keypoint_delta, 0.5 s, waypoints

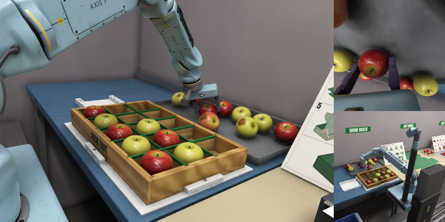R 132 262 857, 32 93 20, -94 28 21, 64. Base. Camera 299, 2 30 95, 100 -8 0

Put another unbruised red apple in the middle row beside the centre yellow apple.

R495455498490505495497500492 B500500500
